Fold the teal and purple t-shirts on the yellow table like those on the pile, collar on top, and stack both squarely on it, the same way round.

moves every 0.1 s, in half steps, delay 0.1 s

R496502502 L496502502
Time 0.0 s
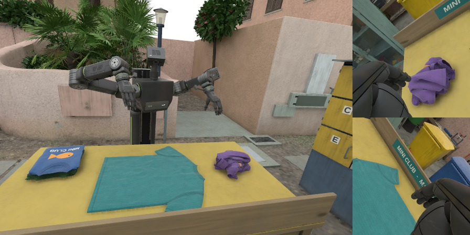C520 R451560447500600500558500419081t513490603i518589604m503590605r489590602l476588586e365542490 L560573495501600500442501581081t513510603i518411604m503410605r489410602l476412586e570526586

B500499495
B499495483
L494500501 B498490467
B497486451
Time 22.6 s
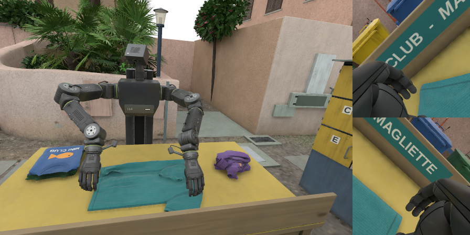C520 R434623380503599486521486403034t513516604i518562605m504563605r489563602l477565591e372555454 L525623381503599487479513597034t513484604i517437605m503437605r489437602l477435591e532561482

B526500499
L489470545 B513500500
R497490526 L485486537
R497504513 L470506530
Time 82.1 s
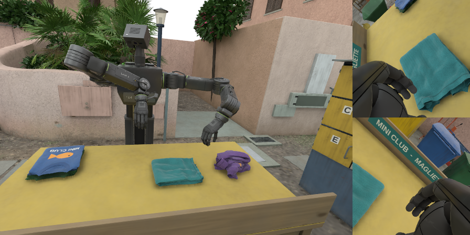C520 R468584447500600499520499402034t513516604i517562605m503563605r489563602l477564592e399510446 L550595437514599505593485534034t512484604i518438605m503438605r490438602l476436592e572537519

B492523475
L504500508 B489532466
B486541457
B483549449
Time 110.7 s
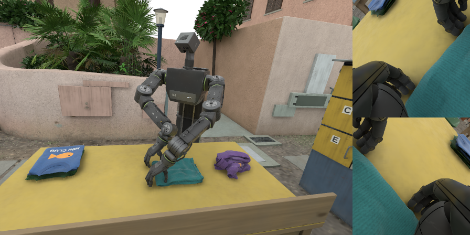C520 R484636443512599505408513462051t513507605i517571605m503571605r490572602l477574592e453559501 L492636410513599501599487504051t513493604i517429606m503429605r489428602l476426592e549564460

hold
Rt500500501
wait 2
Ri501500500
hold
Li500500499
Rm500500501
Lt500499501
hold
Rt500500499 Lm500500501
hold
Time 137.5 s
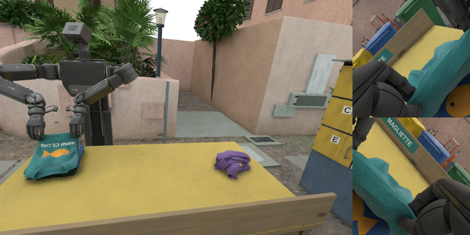C520 R344608440510598483549480415001t518534603i518549606m503545606r489540602l477541592e264540474 L378608452503598480483520596004t512470604i518453606m506454607r490461603l477460592e441531492

R488544539493500496500 L491544539491500498500e410502465
R491542536493500496500 L492544538491500498500e390488464
R490542534493500496500 L492542535491500498500e376476465
R493540531491500495500 L495540532491500498500e369476470
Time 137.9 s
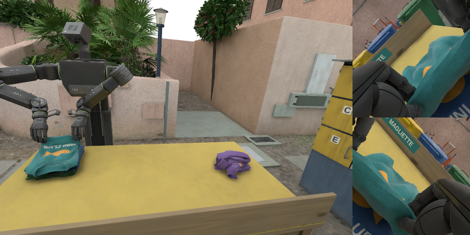C520 R342615445512597479548476416001t518534603i518549606m503545606r489540602l477541592e261547476 L376615458504597476483525595004t512470604i518453606m506454607r490461603l477460592e430530488

R493538528 L496538527491500498500e367476476
R495534525493500496500 L497534523491500498500e372484482
R496530520494500498500 L499530520491500498500e385488488
R499522514495500496500 Le414496494
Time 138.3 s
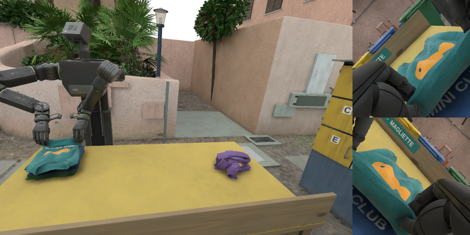C520 R340620449514596475548471417001t518534603i518549606m503545606r489540602l477541592e260552478 L374621462505596471483529594004t512470604i518453606m506454607r490461603l477460592e415527485

R501512508 L504512508
hold
R505502504500500500500
R504500501
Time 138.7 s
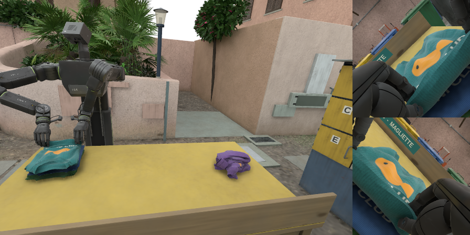C520 R340622450515595473548469418001t518534603i518549606m503545606r489540602l477541592e259553479 L374622463505595469484531594004t512470604i518453606m506454607r490461603l477460592e411527485

hold
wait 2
R505502504 L503504503
R505504507 L505506504500500500500
R505506509500502500500 L505508507
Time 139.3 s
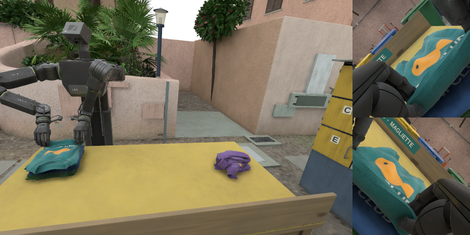C520 R340623451515595474548470418001t518534603i518549606m503545606r489540602l477541592e260553479 L374623463505595469483531594004t512470604i518453606m506454607r490461603l477460592e411527484

R505508509 L506508508503502500500
R505508509 L508508509
R507508511502502501500 L508508509
R507508511 L505508509
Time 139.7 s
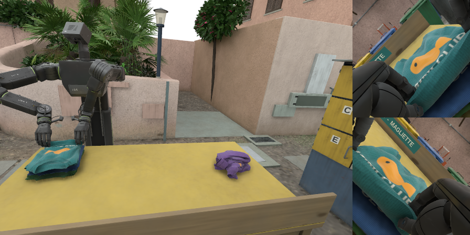C520 R340624452515595474547470417001t518534603i518549606m503545606r489540602l477541592e260555479 L374623464505595471484530594004t512470604i518453606m506454607r490461603l477460592e411527484

R505506509 L505508509502502501500
R505506507 L505508507
hold
hold
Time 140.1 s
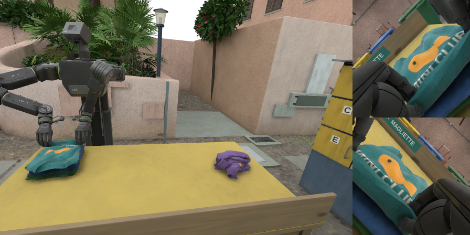C520 R341624453514596474547471417001t518534603i518549606m503545606r489540602l477541592e260555478 L374624465504596471485529594004t512470604i518453606m506454607r490461603l477460592e411528484

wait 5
R503500503t499525487i499480492
R503500503502502501500t497515493i499489496m501499498r500507502l498507501 L505502504501500498500t502481492i499510496m498505496r499493501l497493502e486504499
R502500504504502501500t496493500i501507499m500514500r499516502l498519502 L503502505503500500500t501503499i499491500m498488499r499482501l497481502e491504498
R502498504t495477501i502519499m500521500r500527501l499526500 L503500505504500501500t500519500i499480499m498481499r499471500l500471500e498506499
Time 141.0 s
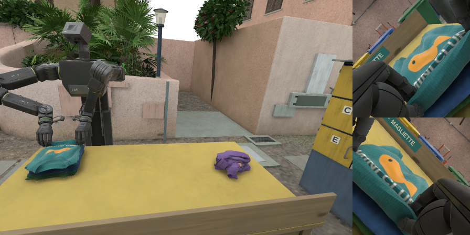C520 R340624453514596475547471416002t517534603i516550606m503547605r489543603l476544593e261555478 L375624465504596472485529595005t512470604i519452606m505452607r489458603l476457593e412528484

R503498505506500502500t495474501i501521499m500519500r500523499l502520500 L503500505504500501500t500523500i499480498m499478498r500478499e498504499
R503496505t497478500i501517499m500515499r501514498l502512499 L503498505506500499500t500521500i499482498r501489499l501487499e503508500
R503496505505500504500t499491500i500506500m500507500r501507499l502507498 L502498507506500499500t500509500i500492499m500493499r501494499l501493499e503510500
R502496504505500504500t500498500 L502496504507500501500t500502500i500498500e503506500
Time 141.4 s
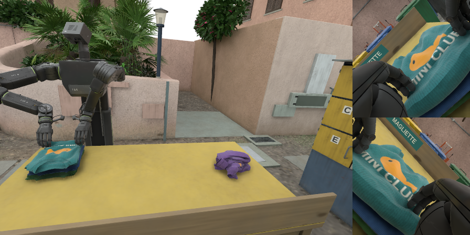C520 R340624454513597477547474415050t512508604i518571605m503569605r489568602l476569593e261554478 L374624466504597475485525596051t513492604i517429605m503430605r489433603l476430593e417529485

R503496505507500504500i500499500 L503496505506500502500t500499500e500508500
R503496505507500504500i500499500 L502496504506500502500m500501500e500510500
R503496505l500501500 L502498507504500501500e498512499
R502496507505500504500 L503498505504500501500e498512499
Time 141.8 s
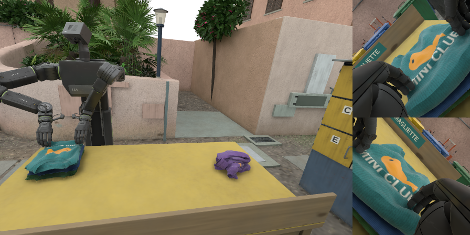C520 R340623455511598481547478415049t512508604i518570605m503570605r489570603l477572591e261553478 L374623467504598478484522596049t513492604i518430605m504430605r489430602l476428592e420530485

R501498506505500504500 L503498505506500499500
R502498504505500504500 L503498505504500501500
R502498504506500502500 L502498504504500501500
L502500504504500501500
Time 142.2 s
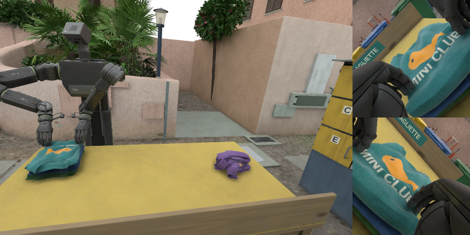C520 R340622455509598484548481414049t512508604i518570605m503570605r489570603l477572591e261551477 L374622467503598481484519597049t513492604i518430605m504430605r489430602l476428592e424531486

L503500503
hold
hold
hold
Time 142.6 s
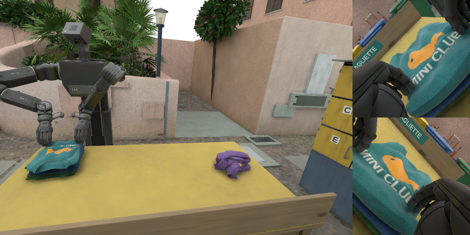C520 R340622456509598485548482414049t512508604i518570605m503570605r489570603l477572591e261551477 L374622468503598483484517597049t513492604i518430605m504430605r489430602l476428592e424530486

hold
hold
R504502501
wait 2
R502482501505504504500e470474517 L506482502504500501500
R497460503508508506500e468460517 L509462502509498502500
R494438501512512507500e465442518 L516440503512498502500
R493426499512514507500 L520428504513496503500
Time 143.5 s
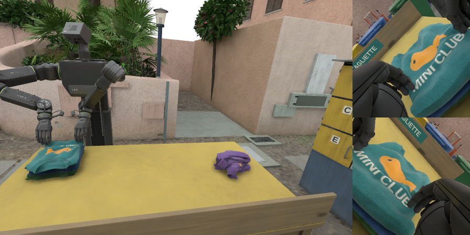C520 R339617456506599488545486412049t512508604i518570605m503570605r489570603l477572591e261547476 L374617468502599487483514598049t513492604i518430605m504430605r489430602l476428592e427525487

R486418491512518507500 L528418500513496503500
R480412486511520506500 L538414495510496503500e523416532
R475412480512522505500 L549412488510498503500
R469414475510522503500 L557414482509498502500
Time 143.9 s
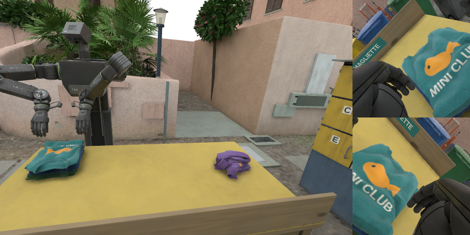C520 R336606454503600493537492408049t512508604i518570605m503570605r489570603l477572591e260540476 L378606468501600492482508598049t513492604i518430605m504430605r489430602l476428592e433516491

R465418471510522503500 L564420475509498502500
R460426470507520504500 L569426474509496502500e537446549
R463436469507518504500 L568438471507496501500e541470542
R466450472506516502500 L561448473e537490531
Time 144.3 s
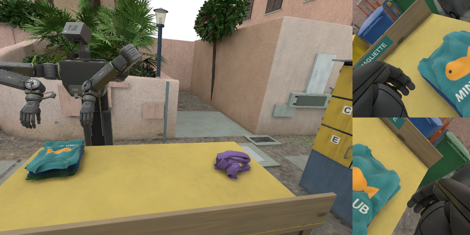C520 R330593450501600498527498404049t512508604i518570605m503570605r489570603l477572591e256532480 L387593464500600497480503598049t513492604i518430605m504430605r489430602l476428592e445505502

R477466481 L545468480503498500500e517500511
R489484491503506503500 L527482489503500500500
hold
L507500501
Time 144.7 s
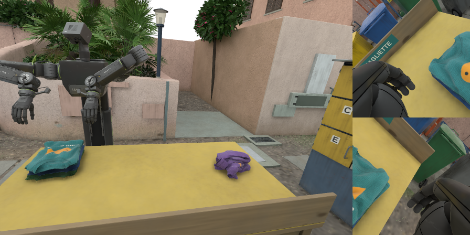C520 R326587446500600500521500402049t512508604i518570605m503570605r489570603l477572591e253528483 L394587461500600500479500598049t513492604i518430605m504430605r489430602l476428592e455505510

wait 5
L507502501
hold
hold
hold
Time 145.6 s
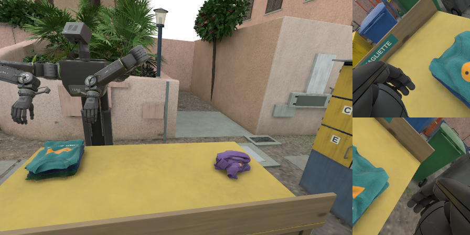C520 R326587446499600500521500402049t512508604i518570605m503570605r489570603l477572591e253528483 L394587461500600500479500598049t513492604i518430605m504430605r489430602l476428592e455505510

L504502501
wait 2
B500501500
B500506500
B501512500
B502519500
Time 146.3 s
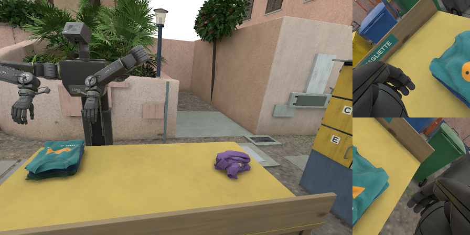C520 R326587446500600500521500402049t512508604i518570605m503570605r489570603l477572591e254528483 L394587461500600500479500598049t513492604i518430605m504430605r489430602l476428592e456505510

B502525501
B502532501
B503538501
B503544501
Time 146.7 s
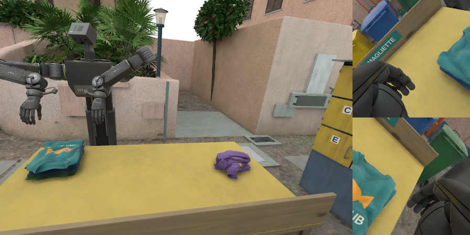C520 R336587448500600500521500402049t512508604i518570605m503570605r489570603l477572591e264528484 L405588462500600500479500598049t513492604i518430605m504430605r489430602l476428592e466505512

B503549501
B504554501
B505558501
B505562501
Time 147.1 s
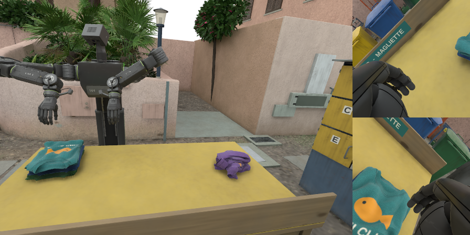C520 R359587451500600500521500402049t512508604i518570605m503570605r489570603l477572591e290528487 L428587466500600500479500598049t513492604i518430605m504430605r489430602l476428592e492505515

B504566501
B504572502
R484510500 B505578501
B506575501
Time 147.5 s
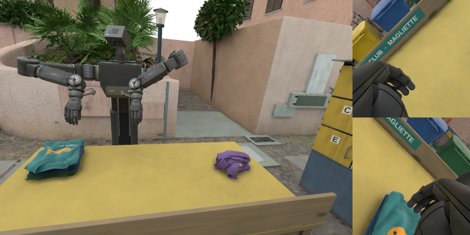C520 R387587454498600500522501402049t512508604i518570605m503570605r489570603l477572591e308529492 L455588470499600500479500598049t513492604i518430605m504430605r489430602l476428592e510505516

B506574501
B505574501
B505575502
B505575502
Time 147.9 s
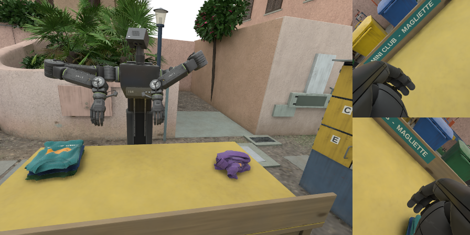C520 R415588458500600501522501402049t512508604i518570605m503570605r489570603l477572591e338530498 L483588473500600500478500598049t513492604i518430605m504430605r489430602l476428592e539505519

B506575502
B505574502
B505572501
B505569500
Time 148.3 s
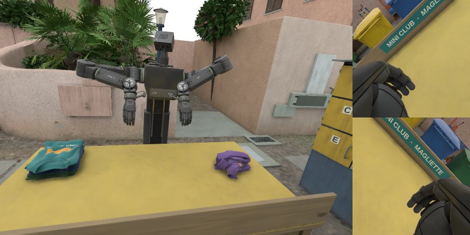C520 R455587464498600500523500403049t512508604i518570605m503570605r489570603l477572591e373531507 L523588480498600500478500597049t513492604i518430605m504430605r489430602l476428592e574504523

B505566501
B504563502
B504559502
B504555501
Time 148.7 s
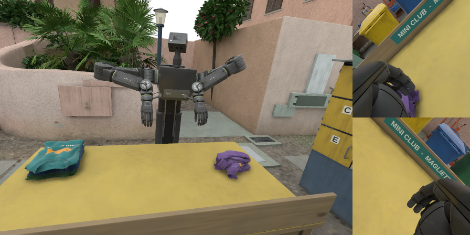C520 R480587467499600500523501403049t512508604i518570605m503570605r489570603l477572591e400531510 L548588484499600500477500597049t513492604i518430605m504430605r489430602l476428592e600504527

B504550501
B503544500
B503538500
B502531500
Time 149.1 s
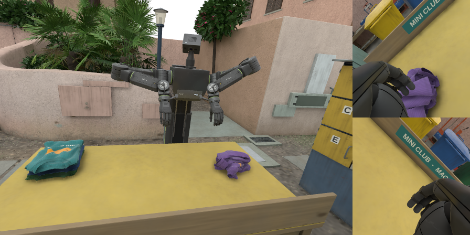C520 R499588470499600500523501403049t512508604i518570605m503570605r489570603l477572591e419531513 L567588486500600500477500597049t513492604i518430605m504430605r489430602l476428592e620504530

B502524501
B501519501
B501514501
B501508500
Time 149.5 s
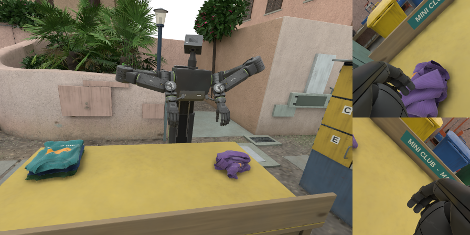C520 R508588472500600500523500403049t512508604i518570605m503570605r489570603l477572591e429529510 L575588488500600500477500597049t513492604i518430605m504430605r489430602l476428592e631504535

hold
hold
hold
hold
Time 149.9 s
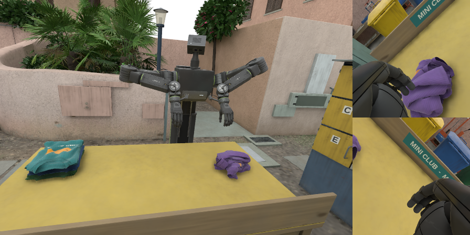C520 R510588472500600500523501403049t512508604i518570605m503570605r489570603l477572591e431529510 L577588488500600500477500597049t513492604i518430605m504430605r489430602l476428592e633504535

hold
hold
hold
hold
